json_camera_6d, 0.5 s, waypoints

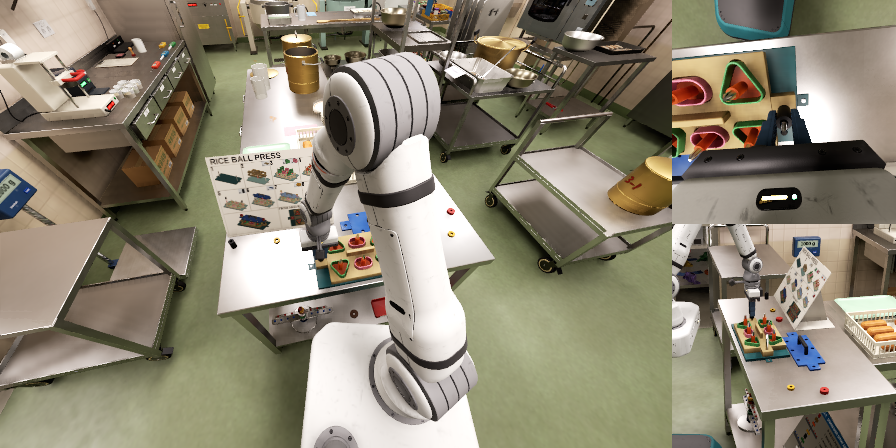R -52 104 766, 0 63 78, -98 16 -13, 20. Camera 735, 0 -62 -78
{"arm": {"position": [-0.052, 0.104, 0.766], "rotation": [0.202, 0.765, -0.612, -0.979, 0.156, -0.128], "gripper": 0.020}}

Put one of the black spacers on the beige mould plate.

{"arm": {"position": [-0.052, 0.111, 0.776], "rotation": [0.202, 0.766, -0.610, -0.979, 0.156, -0.129], "gripper": 0.017}}
